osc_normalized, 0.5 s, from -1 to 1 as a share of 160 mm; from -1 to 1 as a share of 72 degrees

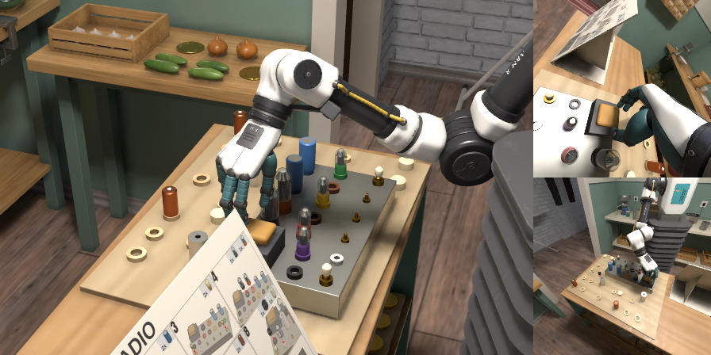R 484 -196 148, 0 2 -100, 65 76 1, 42, tips 15 18 124, 24 75 125, 7 76 125, -10 40 66, -22 39 60. Base. Camera 483 873 882, -2 -85 -53, -100 2 0

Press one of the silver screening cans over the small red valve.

[0.481, -0.091, -0.168, -0.010, 0.004, -0.055, 0.13, 0.000, 0.000, 0.000, 0.000, 0.000, 0.000, 0.000, 0.000, 0.000, 0.000, 0.000, 0.000, 0.000, 0.000, 0.000, 0.000, 0.000, 0.000]
